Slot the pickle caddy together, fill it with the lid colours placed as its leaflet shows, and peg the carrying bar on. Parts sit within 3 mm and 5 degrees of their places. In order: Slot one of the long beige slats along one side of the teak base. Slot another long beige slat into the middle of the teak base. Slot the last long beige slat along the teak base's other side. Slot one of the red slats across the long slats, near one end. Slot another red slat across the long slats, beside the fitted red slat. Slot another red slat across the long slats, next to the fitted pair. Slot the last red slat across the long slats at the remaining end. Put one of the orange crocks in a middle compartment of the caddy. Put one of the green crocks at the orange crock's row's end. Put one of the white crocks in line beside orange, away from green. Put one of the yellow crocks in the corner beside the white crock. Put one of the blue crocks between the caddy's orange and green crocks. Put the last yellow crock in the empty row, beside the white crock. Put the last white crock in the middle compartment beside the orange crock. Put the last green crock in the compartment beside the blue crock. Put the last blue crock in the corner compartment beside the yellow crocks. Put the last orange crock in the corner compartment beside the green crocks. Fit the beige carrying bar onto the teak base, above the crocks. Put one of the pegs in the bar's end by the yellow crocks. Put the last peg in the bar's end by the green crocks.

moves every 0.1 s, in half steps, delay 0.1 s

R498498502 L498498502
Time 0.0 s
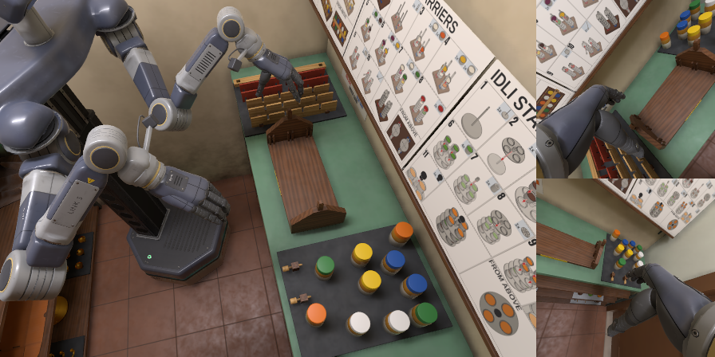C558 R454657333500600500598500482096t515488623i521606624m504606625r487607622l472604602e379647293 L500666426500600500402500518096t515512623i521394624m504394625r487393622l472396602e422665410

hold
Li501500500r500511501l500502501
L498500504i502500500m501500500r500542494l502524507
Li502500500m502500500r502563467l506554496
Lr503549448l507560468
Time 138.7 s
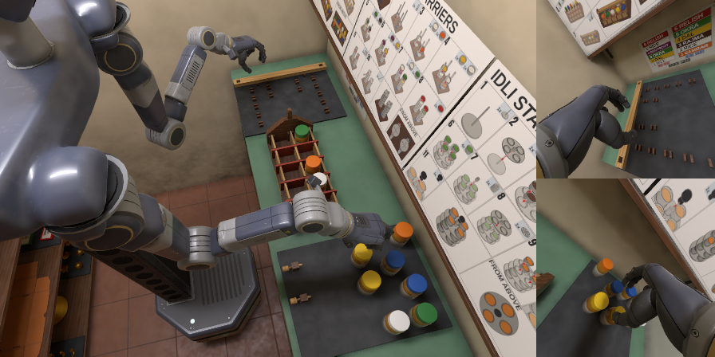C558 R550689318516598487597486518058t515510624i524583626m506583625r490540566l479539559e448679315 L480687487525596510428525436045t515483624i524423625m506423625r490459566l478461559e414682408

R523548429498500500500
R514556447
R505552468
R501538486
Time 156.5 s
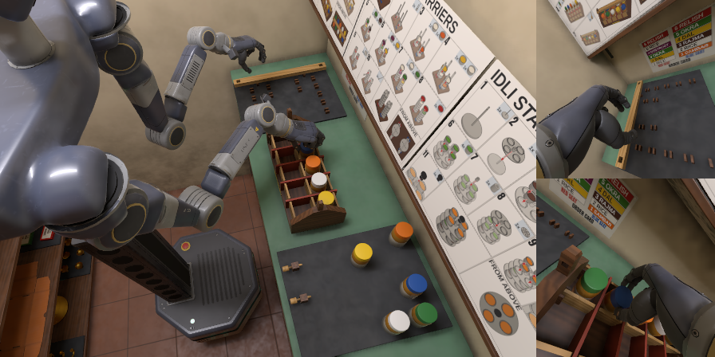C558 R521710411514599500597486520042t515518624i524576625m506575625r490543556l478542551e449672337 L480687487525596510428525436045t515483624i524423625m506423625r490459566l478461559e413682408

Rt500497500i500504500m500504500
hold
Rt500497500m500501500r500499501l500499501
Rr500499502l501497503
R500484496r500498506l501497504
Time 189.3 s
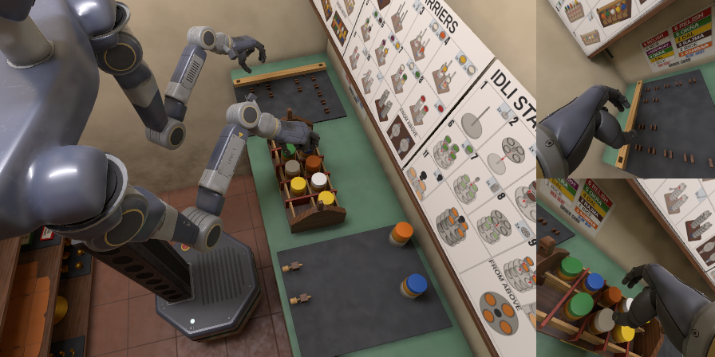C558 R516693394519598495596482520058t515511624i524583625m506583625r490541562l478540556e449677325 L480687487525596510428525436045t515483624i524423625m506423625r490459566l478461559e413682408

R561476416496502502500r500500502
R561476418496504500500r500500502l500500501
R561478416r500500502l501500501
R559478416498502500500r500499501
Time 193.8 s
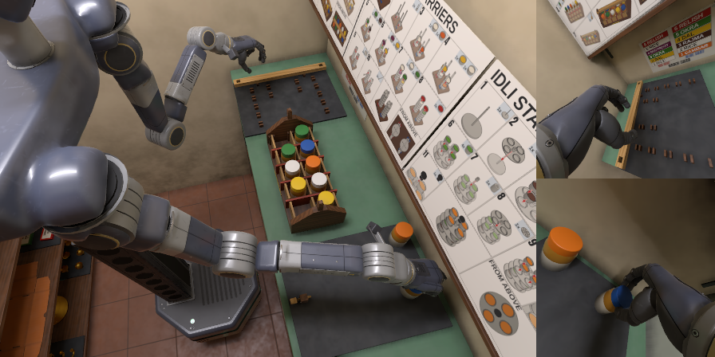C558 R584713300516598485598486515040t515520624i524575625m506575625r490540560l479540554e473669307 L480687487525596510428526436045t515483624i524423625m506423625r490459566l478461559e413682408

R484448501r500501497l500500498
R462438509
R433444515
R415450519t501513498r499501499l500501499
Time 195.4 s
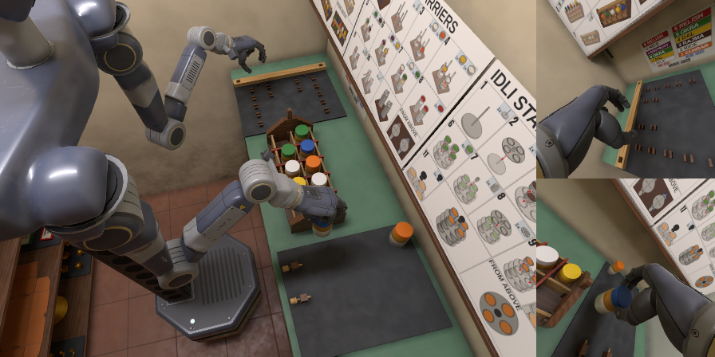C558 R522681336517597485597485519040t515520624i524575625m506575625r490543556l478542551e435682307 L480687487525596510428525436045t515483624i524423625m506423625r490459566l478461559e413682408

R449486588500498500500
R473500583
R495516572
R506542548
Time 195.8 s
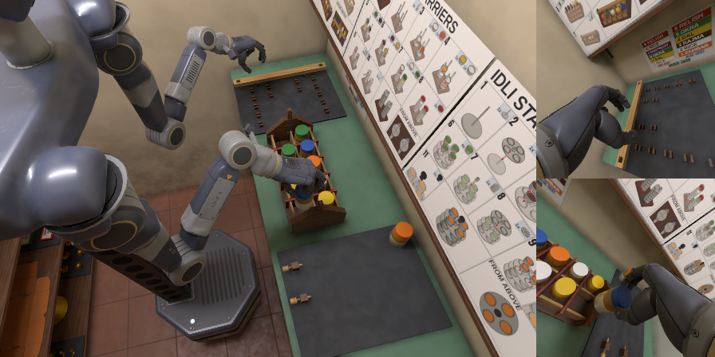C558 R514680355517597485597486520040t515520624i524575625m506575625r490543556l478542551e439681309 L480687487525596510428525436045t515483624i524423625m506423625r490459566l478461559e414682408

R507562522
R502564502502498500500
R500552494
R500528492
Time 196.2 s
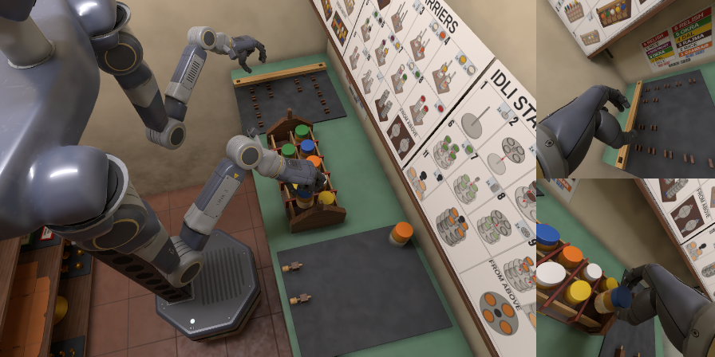C558 R515693360517597486597486520040t515520624i524575625m506575625r490543556l478542551e437681308 L480687487525596510428525436045t515483624i524423625m506423625r490459566l478461559e413682408

R498508496
hold
Rt502513498
hold
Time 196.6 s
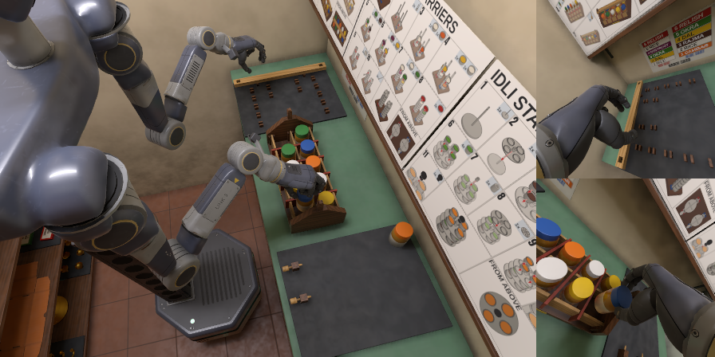C558 R515695359517597486597486520040t515520624i524575625m506575625r490543556l478542551e435682306 L480687487525596510428525436045t515483624i524423625m506423625r490459566l478461559e414682408

hold
R498496496
hold
R498496496
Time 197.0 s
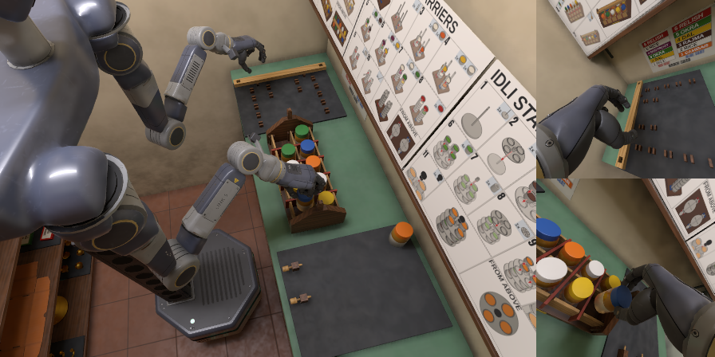C558 R515695359517597486597486520040t516520624i524575625m506575625r490543556l478542551e435682306 L480687487525596510428525436045t515483624i524423625m506423625r490459566l478461559e413682408

hold
hold
hold
R496512498498500502500
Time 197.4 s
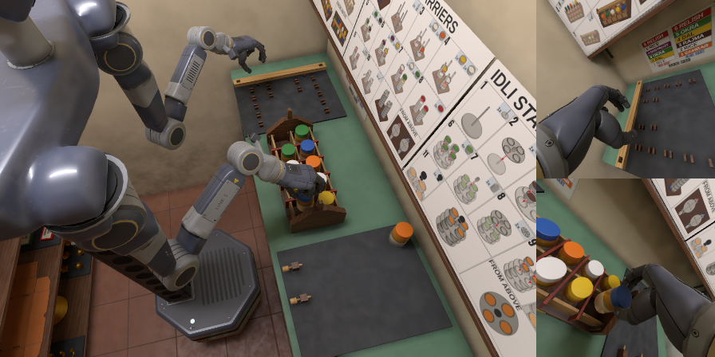C558 R515695359517597486597486520040t516520624i524575625m506575625r490543556l478542551e435682306 L480687487525596510428525436045t515483624i524423625m506423625r490459566l478461559e413682408

R494526500496500504500
R496536500498500504500
R498540498
R498542496
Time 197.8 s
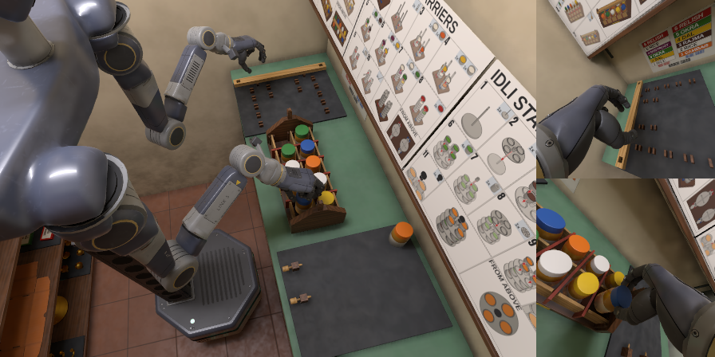C558 R515701359515598484597489520040t516520624i524575625m506575625r490543556l478542551e434682306 L480687487525596510428525436045t515483624i524423625m506423625r490459566l478461559e413682408

R498538498
R498530498
R496520498
R498512498
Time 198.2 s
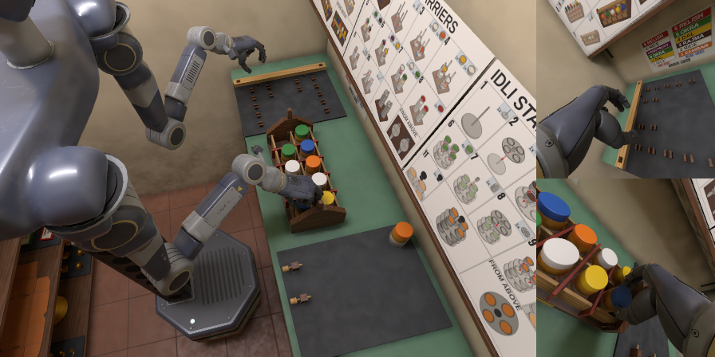C558 R515709359515598484597489520040t516520624i524575625m506575625r490543556l478542551e431682304 L480687487525596510428525436045t515483624i524423625m506423625r490459566l478461559e413682408

R498506500t500513497
R498502500
hold
hold
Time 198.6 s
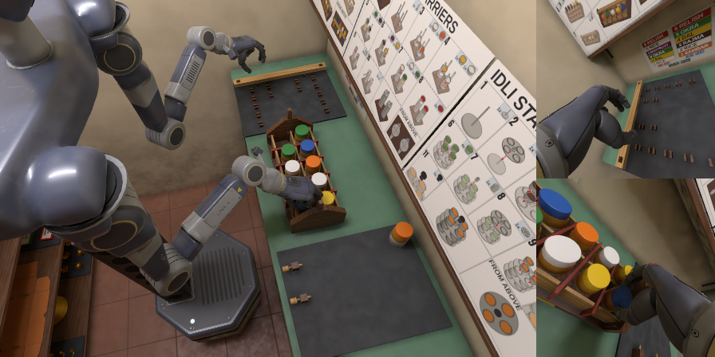C558 R515710359515598484597488520040t515520624i524575625m506575625r490543556l478542551e431682304 L480687487525596510428526436045t515483624i524423625m506423625r490459566l478461559e413682408

R498498498
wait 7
Rt501509499i499495500m500496499
Rt500503500i500499500m500499500
Rt500499500i500501500m500501500
Rt500498500i500502500m500502500
Rt500497500i500503500m500503500
Rt500497500i500503500m500503500
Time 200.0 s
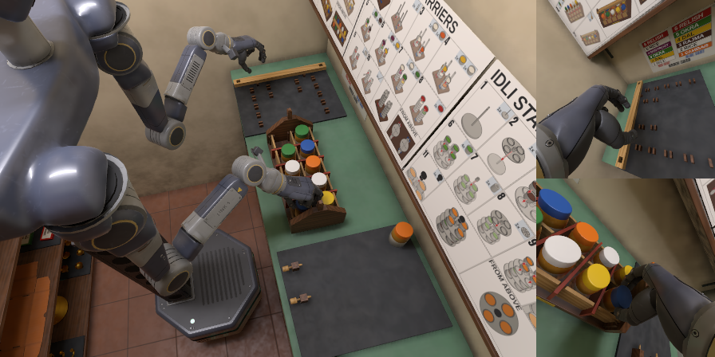C558 R515710359515598484597489520044t515518624i524577625m506577625r490543556l478542551e431682304 L480687487525596510428525436045t515483624i524423625m506423625r490459566l478461559e414682408

Rt500496500i500502500m500502500r500499502l500499501
Rr500499504l500499503
R498494498l501498506
R500470498r500499506
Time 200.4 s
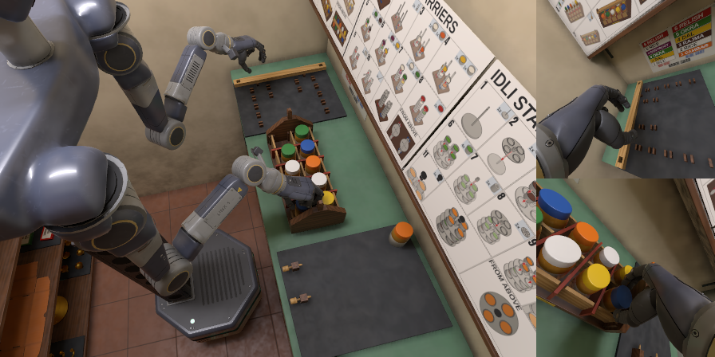C558 R515710359515598484597489520051t515514624i524579625m506579625r490542559l478540553e431682304 L480687487525596510428525436045t515483624i524423625m506423625r490459566l478461559e414682408

R506444498502500500500t500496500i500504500m500504500
R522424497504498500500r500499505l500500502
R540416494506498500500r500500502l500500502
R560426488510496500500r500500502
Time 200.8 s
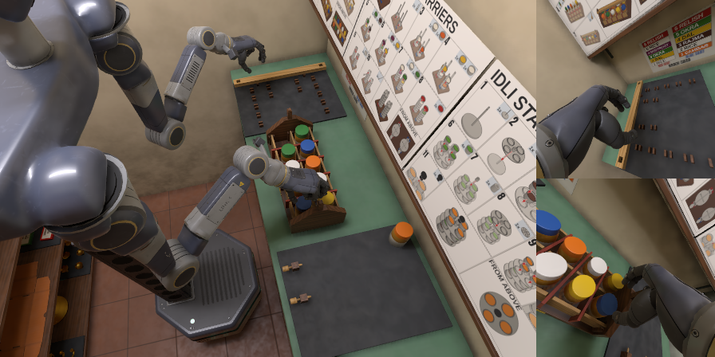C558 R519697359515598486597488521057t515511624i524583625m506583625r490540565l478539557e435682306 L480687487525596510428526436045t515483624i524423625m506423625r490459566l478461559e414682408

R579444483512496500500l501500502
R589468473512496500500
R591488463512496500500
R590506455510496500500
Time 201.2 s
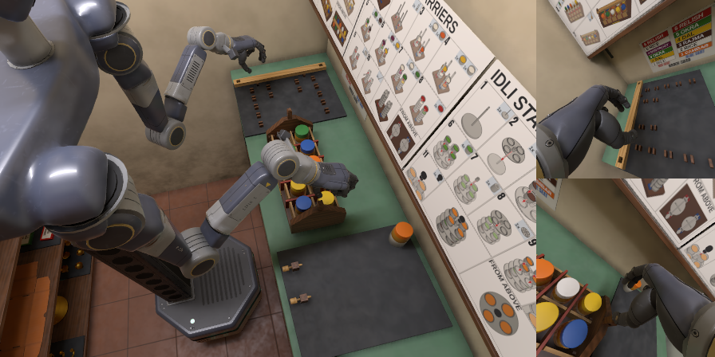C558 R536687355514599495597487523058t515510624i524583625m506583625r490540566l479539560e447680312 L480687487525596510428525436045t515483624i524423625m506423625r490459566l478461559e414682408

R588520451506496500500
R586530451506498500500
R584534451
R584536453504500498500
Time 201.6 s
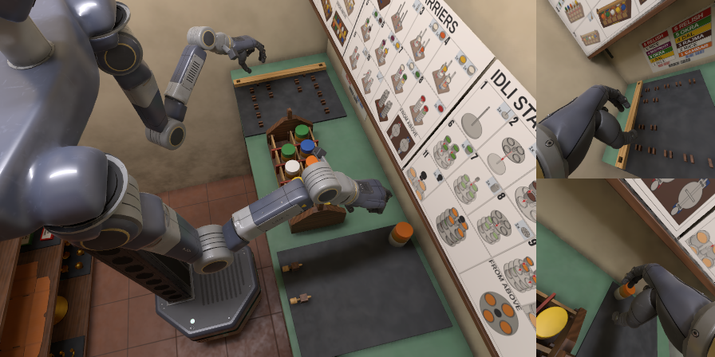C558 R556692345513599500596487524058t515510624i524583625m506583625r490540566l479539560e457677313 L480687487525596510428526436045t515483624i524423625m506423625r490459566l478461559e413682408

R586536459504498498500
R583536469504498498500
R577536479
R560532488
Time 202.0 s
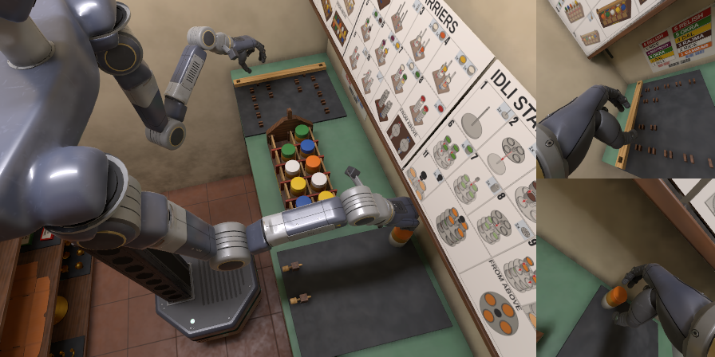C558 R575700337513599503596487525058t515510624i524583625m506583625r490540566l479539560e468672312 L480687487525596510428526436045t515483624i524423625m506423625r490459566l478461559e413682408

R542524496
R520512499
hold
hold
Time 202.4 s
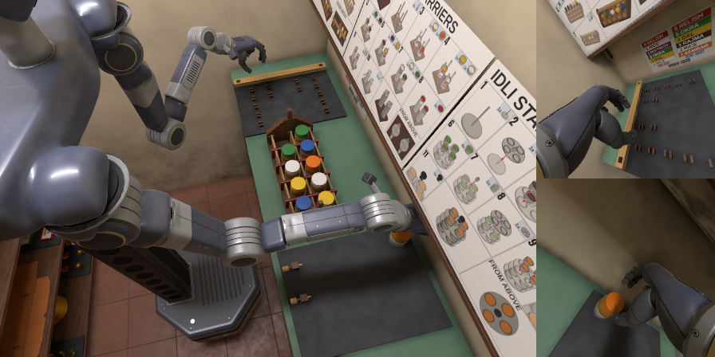C558 R584704336513599503596486525058t515510624i524583625m506583625r490540566l479539560e476666313 L480687487525596510428525436045t515483624i524423625m506423625r490459566l478461559e413682408

hold
hold
hold
R500502500
hold
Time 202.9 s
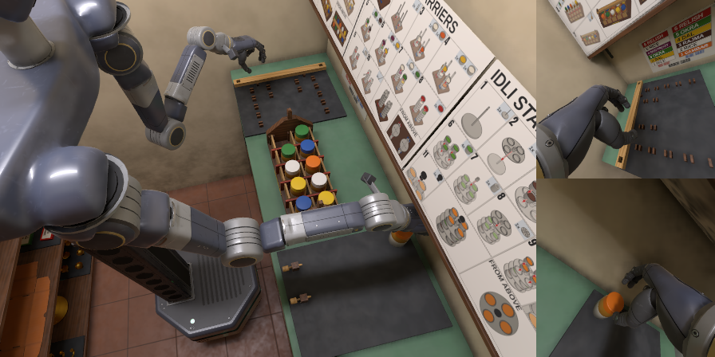C558 R583704336514599503596486525058t515510624i524583625m506583625r490540566l479539560e476667313 L480687487525596510428525436045t515483624i524423625m506423625r490459566l478461559e413682408

hold
R498500500
R496510500
R496522498502500502500t500501500i500499500
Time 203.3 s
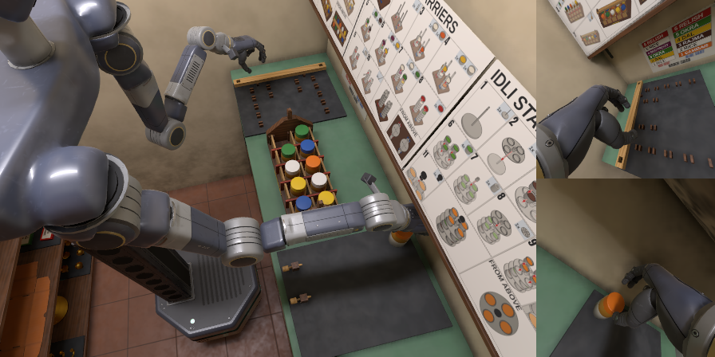C558 R584705337514599503596486525058t515510624i524583625m506583625r490540566l479539560e476667313 L480687487525596510428526436045t515483624i524423625m506423625r490459566l478461559e413682408

R498530498t500506500i499497500m500498500r500500499l500500499
R500528498t500503500i500496500m500497500r500499500l500499500
R498522500t500510500i500489500m500489500r500499500l500500501
R496514500t500503500i500498500m500498500r500501500l500501500
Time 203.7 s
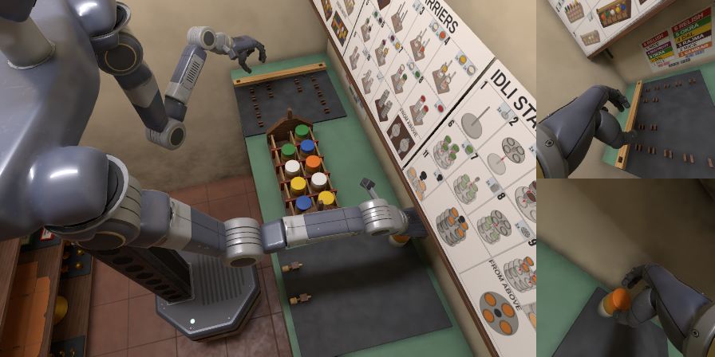C558 R584711336513599504596487525052t515514624i524580625m506581625r490540566l479539559e476667313 L480687487525596510428525436045t515483624i524423625m506423625r490459566l478461559e413682408

R496508498t500508499i500497500m500497500r500501498l500501498
R498504498t501512498i499497500m500498499r500500497
Rt501512498m500496499r500500497l501500497
Rt501513498i499492499m500493499r500500497
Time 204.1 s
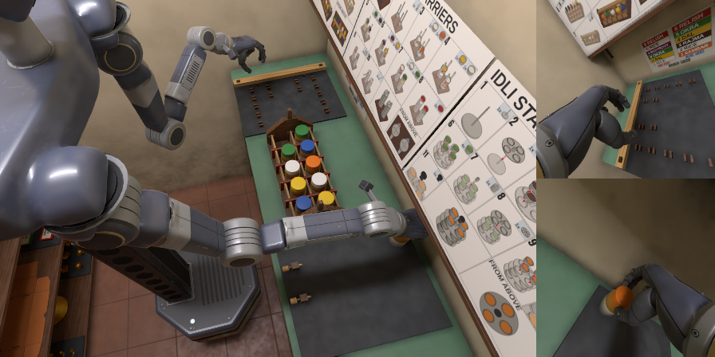C558 R583713336513599504596487525041t515520624i524576625m506577625r490540564l479540558e476667313 L480687487525596510428526436045t515483624i524423625m506423625r490459566l478461559e413682408

Rm500492499r500500497l501501498
Rt500513498r500500497l500500498
R498496500r500500497l500500498
R494474500t500514497l500500498
R484450499r500501497l500501498
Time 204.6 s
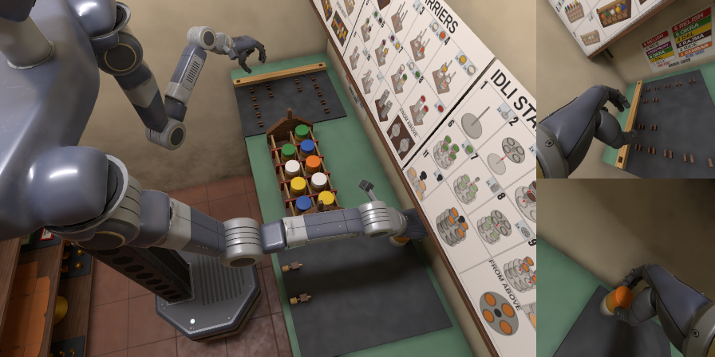C558 R583713337513599504596487525040t515520624i523574625m507575625r490540560l479540554e476667313 L480687487525596510428525436045t515483624i524423625m506423625r490459566l478461559e413682408

R460444500500500498500
R432452501
R412456501r499501499l500501498
R402458500
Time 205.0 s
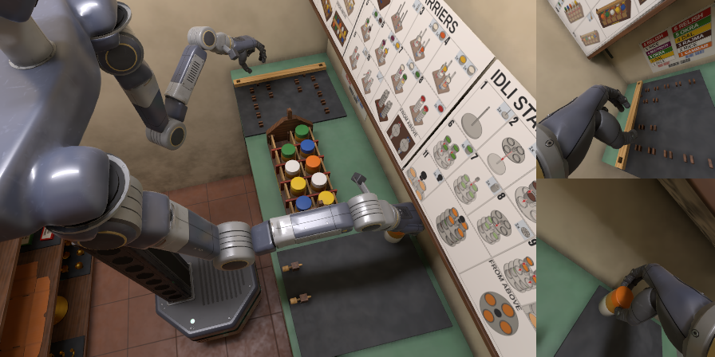C558 R575703337514599504596486525040t515520624i523574625m507576625r490541557l478541552e469671312 L480687487525596510428525436045t515483624i524423625m506423625r490459566l478461559e413682408

R398460500
R400460500500502502500r500502499
R400460502
R398460504
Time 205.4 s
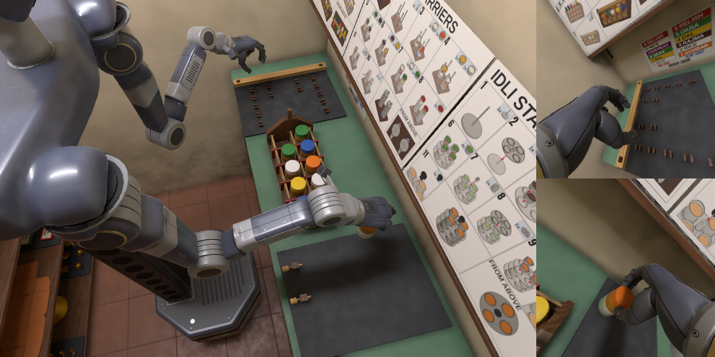C558 R554694337514599504596486524040t515520624i523574625m507576625r490542556l478542551e453678310 L480687487525596510428525436045t515483624i524423625m506423625r490459566l478461559e413682408

R398460506
R400460508
R400460510500502502500
R401462516
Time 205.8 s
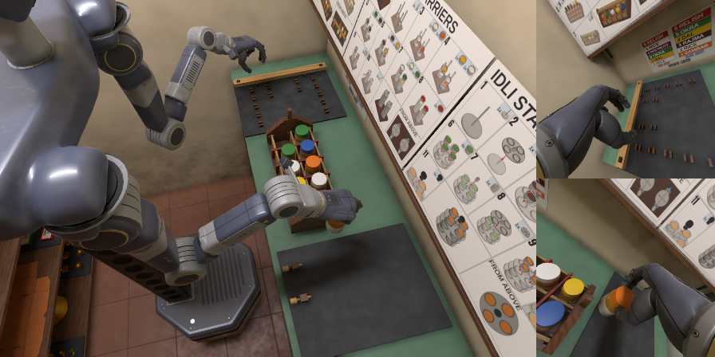C558 R532685338514599504596486524040t515520624i523574625m507576625r490543556l478542551e439681307 L480687487525596510428525436045t515483624i524423625m506423625r490459566l478461559e413682408

R409466531500502502500
R422474549
R445486574
R468496595500502500500
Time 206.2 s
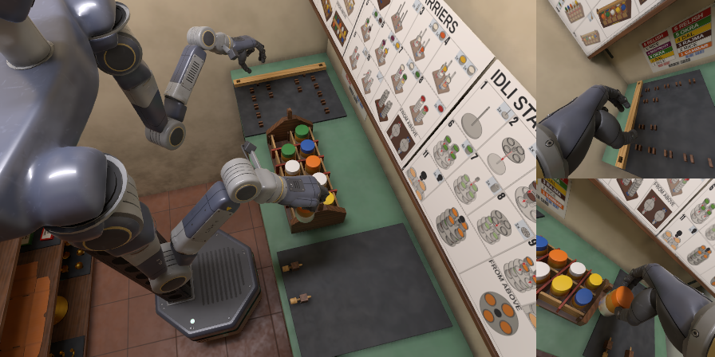C558 R512678345514599504597486522040t515520624i523574625m507576625r490543556l478542551e431682304 L480687487525596510428526436045t515483624i524423625m506423625r490459566l478461559e414682408

R482502605
R488504606
R488504606
R488504606
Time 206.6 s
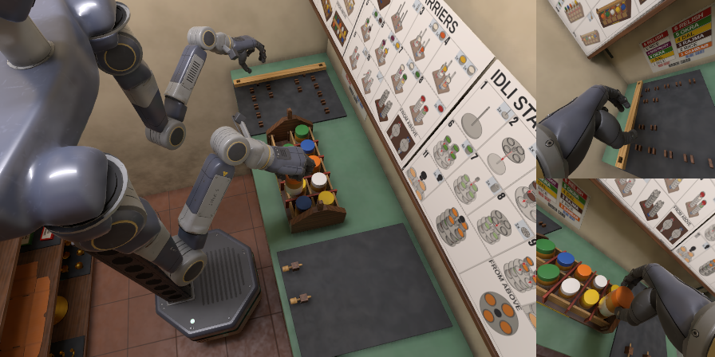C558 R508679367514599503597486521040t515520624i523574625m507576625r490543556l478542551e441681310 L480687487525596510428525436045t515483624i524423625m506423625r490459566l478461559e414682408

R488504604
R488504604
R488504604500502500500
R488504602
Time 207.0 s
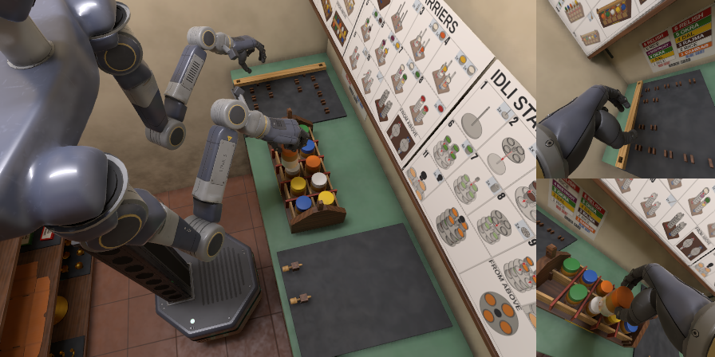C558 R506680391514599503597486521040t515520624i523574625m507576625r490543556l478542551e451677322 L480687487525596510428526436045t515483624i524423625m506423625r490459566l478461559e413682408

R488506602502500500500
R488512600
R489532584
R489550566
